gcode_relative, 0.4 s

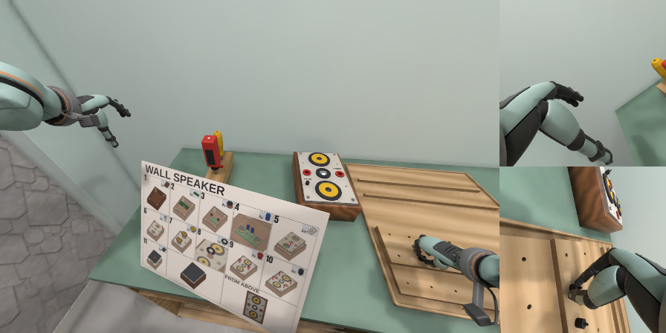R 444 -379 40, 17 -30 -94, 87 49 1, 2, tips 13 27 104, 13 48 106, 5 37 58. L 540 396 318, 34 6 -94, -92 -18 -35, 81, tips 13 8 104, 18 -86 105, 3 -87 105. Base. Head 9 29. Camera 204 14 524, 73 13 -67, 15 -99 -3

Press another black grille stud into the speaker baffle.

T1 G91 G1 X0.2 Y-0.2 Z6.9 A0.0 B0.0 C0.0 S0.0
T1 M100 (middle) 0.0 0.1 -1.4
